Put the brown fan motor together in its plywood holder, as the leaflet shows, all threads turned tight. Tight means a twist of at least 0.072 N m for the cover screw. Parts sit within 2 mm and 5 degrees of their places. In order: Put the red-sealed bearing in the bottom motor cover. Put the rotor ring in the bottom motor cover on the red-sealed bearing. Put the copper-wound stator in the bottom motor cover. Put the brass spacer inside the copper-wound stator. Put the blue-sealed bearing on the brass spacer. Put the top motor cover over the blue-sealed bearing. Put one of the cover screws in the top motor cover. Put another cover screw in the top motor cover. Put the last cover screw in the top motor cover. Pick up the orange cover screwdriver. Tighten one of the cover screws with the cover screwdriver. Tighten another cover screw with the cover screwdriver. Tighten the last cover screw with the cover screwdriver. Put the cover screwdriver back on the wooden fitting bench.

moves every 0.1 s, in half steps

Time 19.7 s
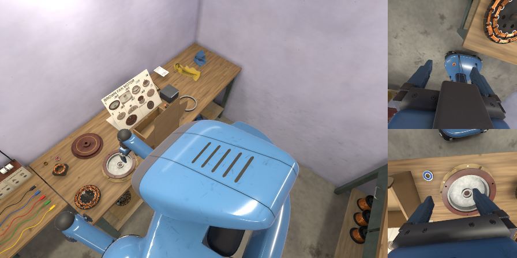C556 R434810404500600500451500413094e501771365 L392810296500600500548500588094e461775262

hold
R491482492507508505500 L495484493503500507500
R475456479520520514500 L489460482505500517500
R468432466527528519500 L483440470507500528500
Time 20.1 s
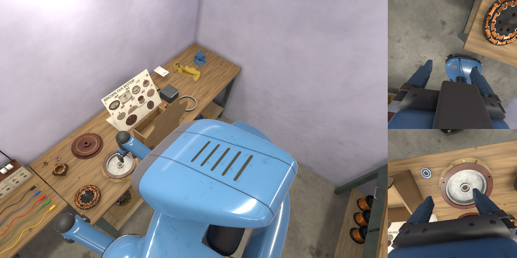C556 R430804401494599510443505418094e502771362 L390804293491600503548502588094e462775261

R465416457528532524500 L481428462510500534500
R488418457524534523500 L479422459511500537500
R523428466520534522500 L477420461510500536500
R560450483516534521500 L480424466508500532500
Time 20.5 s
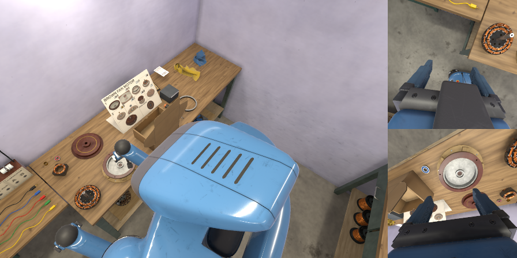C556 R431787392482593531423506437094e505773356 L385787284465593510547508588094e469776257

R590478498515532519500 L483432472509500530500
R601492503511528516500 L489454482506500521500
R596492500510524514500 L496480491
R564492498506518509500
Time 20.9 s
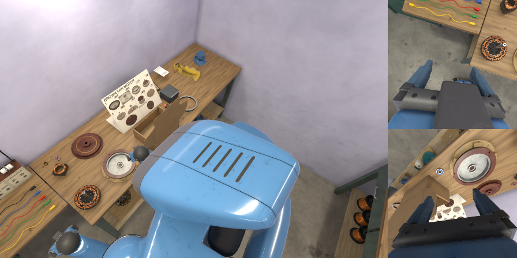C556 R451784392478588542411500454094e526776349 L384779281454588514546510588094e472776256

R525498497
hold
hold
hold
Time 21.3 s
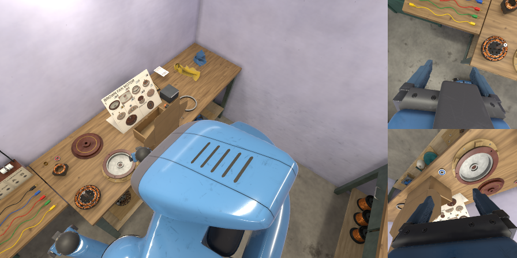C556 R452784392478588543411500455094e530776348 L383779281454588514546510588094e472776256

hold
hold
R504498501 L504498501
hold
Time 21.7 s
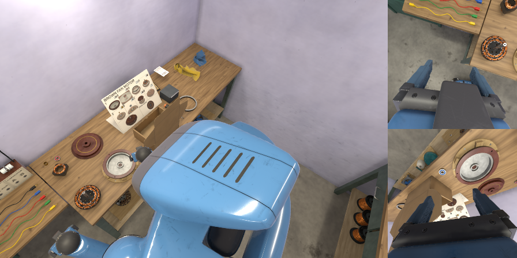C556 R453784392478588543411500455094e530776348 L384779281454588514546511588094e472776256

R500500500
hold
hold
hold
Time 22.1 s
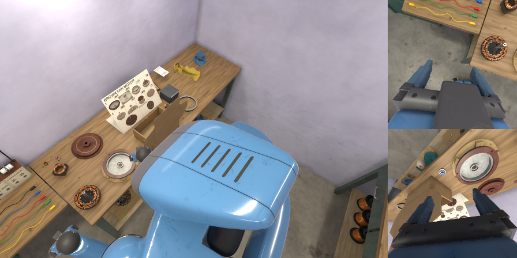C556 R453784392478588543411500455094e530776348 L384779281454588513546510588094e472776256

B501501495
B502503487
B503504478
B503506470
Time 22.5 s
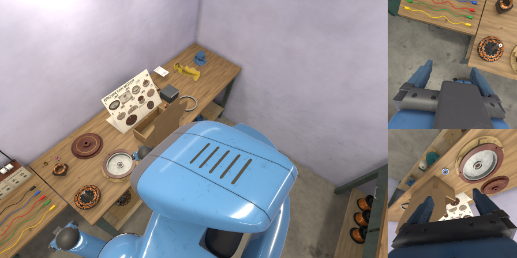C556 R457784395481588544408500460094e531776347 L382779287455588516550510586094e469776257

B505507463
B506509455
B507510448
B508511441
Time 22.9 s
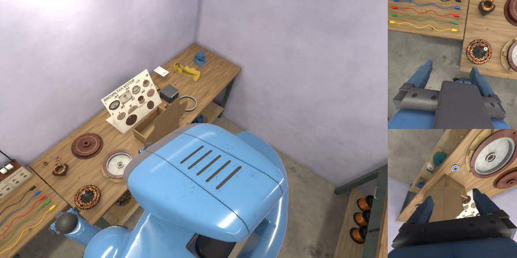C556 R468784400487588546404500473094e534776343 L378779305457588522562510578094e461776262

B509512436
B509513431
B510514426
B511515423
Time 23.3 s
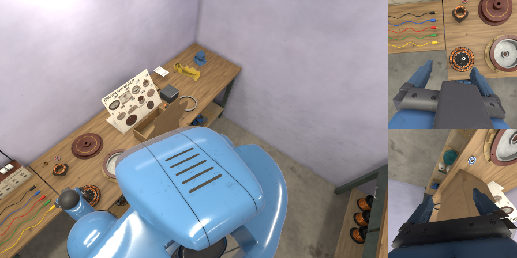C556 R486784406497588548400500495094e538776336 L378779333463588531577510562094e449776272

B511515421
B511515419
B511515419
B511515419
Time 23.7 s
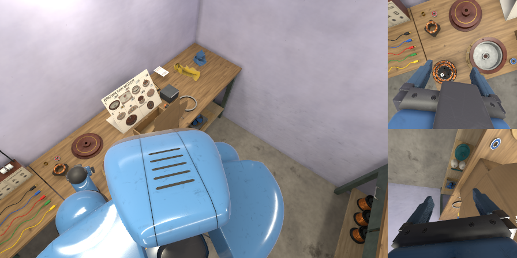C556 R507784408509588547402500520094e541776327 L384779363472588539590510541094e439776287

B511515420
B511515422
B510514426
B510513429
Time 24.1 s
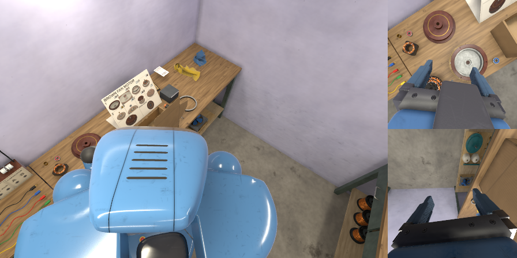C556 R527784405520588543409500542094e541776318 L397779390482588544598510519094e433776303

B509513434
B508512439
B507510446
B507509453
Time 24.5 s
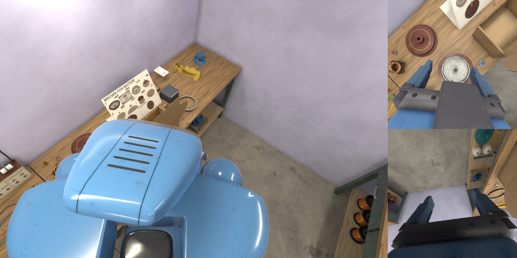C556 R542784399527588539418500558094e540776311 L411779408490588547599510501094e431776317

B505508460
B504506468
B503504476
B502503484
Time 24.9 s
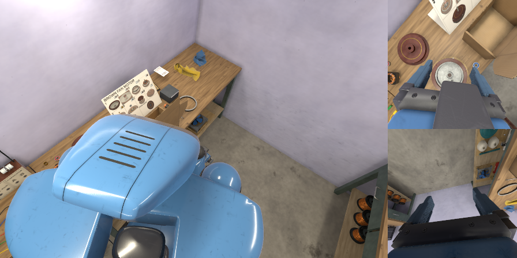C556 R549784396531588537424500565094e539776308 L419779416494588548599510492094e431776324

hold
hold
hold
hold
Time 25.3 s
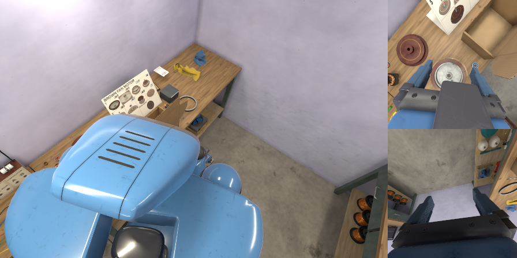C556 R549784395531588536424500565094e538776307 L420779416495588548599510492094e431776325

hold
hold
R500506500 L500506500
R500518500e500518500 L500518500e500518500
R500532498e500536502 L500532500e500536502
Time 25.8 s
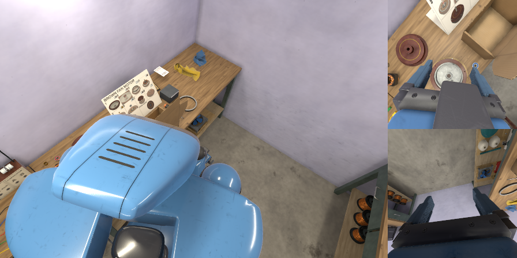C556 R549786395531588536424500565094e538778307 L420781416495588548599510492094e431778325

R500544498e500544500 L500544500e500544500
R500552502e501542494 L500552500e501542492
R500548502e501540496 L500548500e501540494
R500540498e500540498 L500540500e500540500
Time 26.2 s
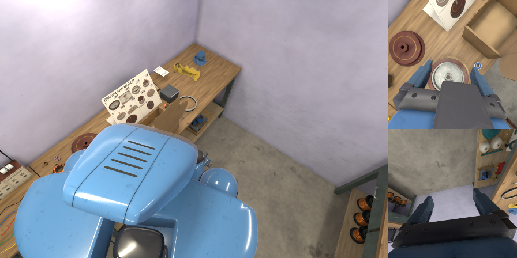C556 R549797395531588536424500565094e539787306 L420792416495588548599510492094e431787324

R500538498e500540500 L500536500e500540502
R500540500e500540500 L500540500e500540500
R500538500e500540502 L500538500e500540500
R500538500e500540500 L500540500e500540500
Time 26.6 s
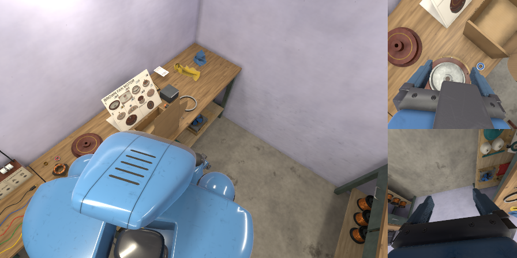C556 R549805395531588536424500565094e539796306 L420801416495588548599510492094e431796324

R500538500e500540502 L500538500e500540502
R500536500e499540504 L500534498e499540504
R500526500e499540508 L500526500e498540510
R500512500e499524506 L500512500e499524508
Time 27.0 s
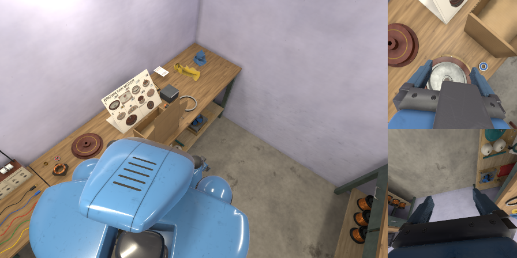C556 R549813395531588536424500565094e538805307 L420808416495588548599510492094e431805325

hold
hold
hold
hold
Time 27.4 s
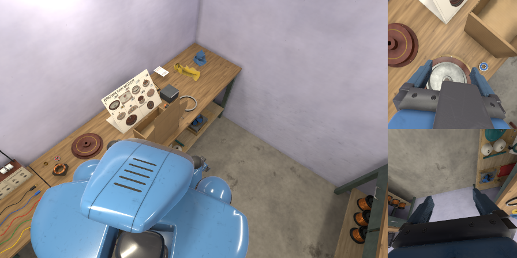C556 R549813395531588536424500565094e538806307 L420808416495588548599510492094e431805325

L468508498496498499461
L432516495491496496500
L410518493489494496500
R498500500 L404518492489492496500
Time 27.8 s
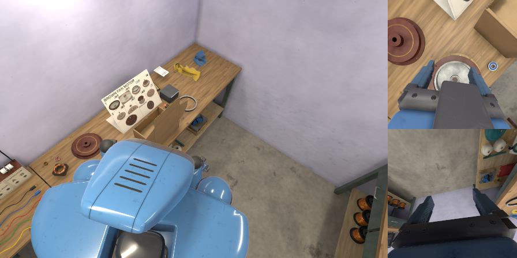C556 R549813395531588536424500565094e538806307 L408811415496590543599508494077e429805328

L402520492487492495500
L402520490487492495500
L402518492488492498500
L400518492486492497500
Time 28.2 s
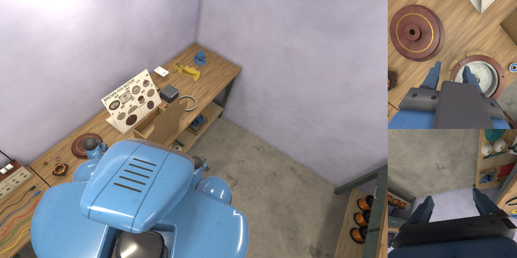C556 R549813395531588536424500565094e538806307 L386815413497594534600504499055e422804336

L400520492486492497500
L402520492486492497500
L402518492486492497500
L402518492488492500500
